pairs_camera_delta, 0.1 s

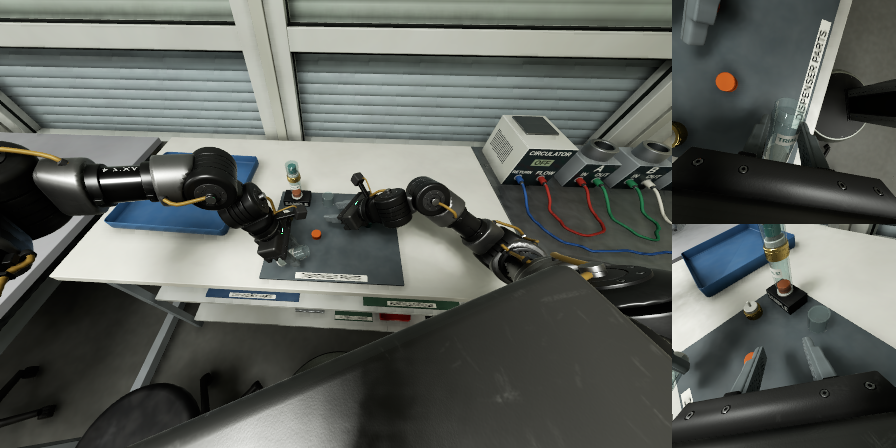R -5 -37 674, -67 0 75, 56 -66 50, 51. L -106 81 591, 35 56 75, 1 80 -60, 36. Head -20 53. Camera 1391, 0 -60 -80

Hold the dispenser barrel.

L: position x=-4 y=-4 z=+0 rotation rx=+0.5 ry=-0.1 rz=-10.0 grip=-35 | head pan=+0.2 tilt=+0.0
